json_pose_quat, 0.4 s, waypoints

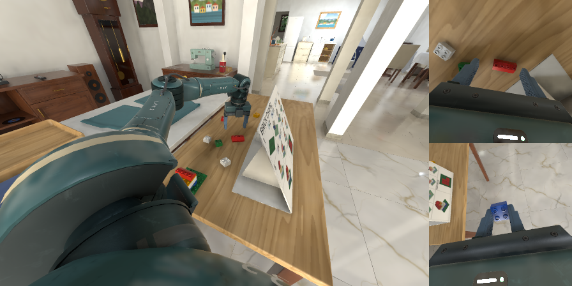R 493 -282 1053, 66 38 -65, 50 -87 0, 30. L 533 504 836, 4 8 -100, 86 -51 0, 85. Base. Head 53 37. Camera 81 70 1200, 48 64 -61, 80 -60 0
{"right": {"position": [0.493, -0.282, 1.053], "rotation": [0.109, -0.878, -0.232, -0.403], "gripper": 0.030}, "left": {"position": [0.533, 0.504, 0.836], "rotation": [0.022, -0.868, -0.495, -0.038], "gripper": 0.085}, "base": [0.000, 0.000, 0.000], "head": [0.930, 0.651]}

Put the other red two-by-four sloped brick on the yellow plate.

{"right": {"position": [0.493, -0.281, 1.053], "gripper": 0.019}, "left": {"position": [0.536, 0.482, 0.818], "rotation": [0.028, -0.867, -0.495, -0.041]}, "base": [0.000, 0.000, 0.001]}
